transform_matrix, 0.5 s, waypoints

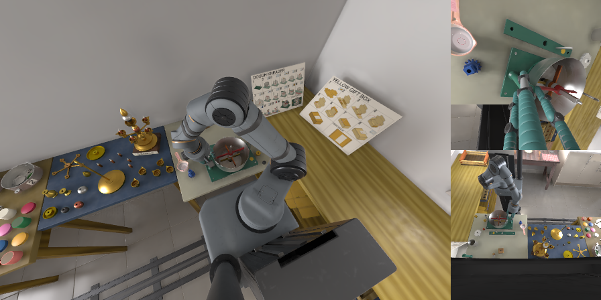R 395 79 126, 18 -27 -95, 85 -44 29, 45. Base. Head -22 58. Camera 4 143 822, 49 -20 -85, -37 -93 0
matrix: 0.493 0.852 0.176 0.395 0.856 -0.438 -0.274 0.079 -0.157 0.286 -0.945 0.126; gripper: 0.045
base: 0.000 0.000 0.000
head: -0.383 1.011

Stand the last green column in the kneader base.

matrix: 0.491 0.852 0.180 0.409 0.859 -0.439 -0.265 0.067 -0.147 0.284 -0.947 0.187; gripper: 0.043
head: -0.381 1.008
